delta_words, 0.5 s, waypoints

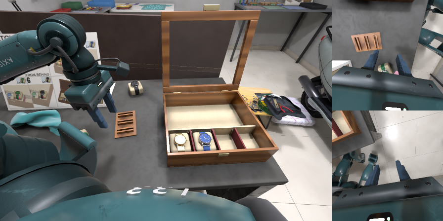R 417 233 91, 1 100 -1, 100 -1 -5, 45. L -165 290 271, 9 100 -2, -15 -1 -99, 50. Base. Head 32 45. Camera 434, 0 70 71, 100 0 0

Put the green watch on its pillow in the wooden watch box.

L left 73 down 14 away 2 ccw 19 tipleft 3 open 4 B500500500
